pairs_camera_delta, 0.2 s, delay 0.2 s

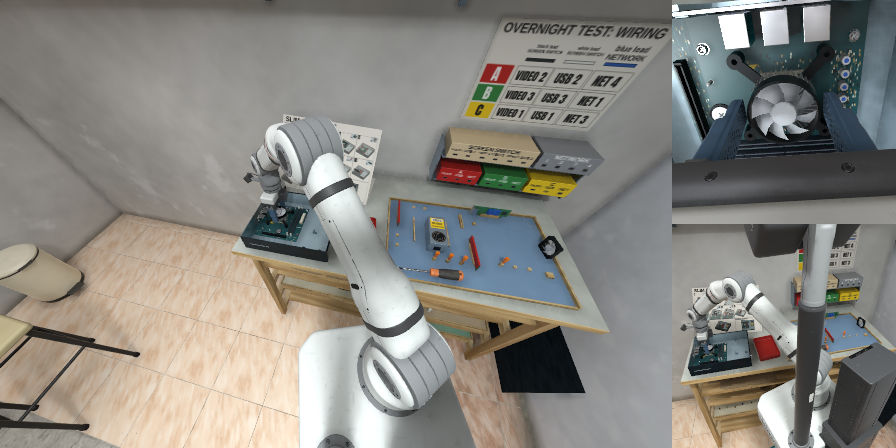R -220 -47 869, 0 65 76, 21 -74 64, 65. Base. Camera 1536, 0 -64 -76

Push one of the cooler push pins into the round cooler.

position x=+42 y=-16 z=-40 grip=-40 | base forward=+0 left=+0 turn_left=+0.0
